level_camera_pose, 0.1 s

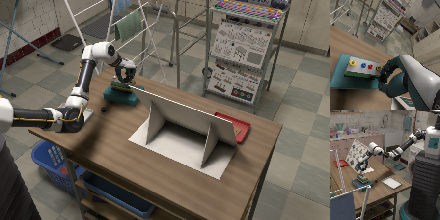R -185 848 1207, -1 100 0, 69 1 72, 19, tips 16 31 124, 24 65 125, 6 65 125, -10 43 56, -22 41 51. Base. Camera 993, 0 65 76, 100 1 0
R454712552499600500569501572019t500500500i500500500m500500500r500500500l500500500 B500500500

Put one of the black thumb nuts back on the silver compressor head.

R458711561500600500575500567004t501515496i499493498m500493498r500499500l501500501
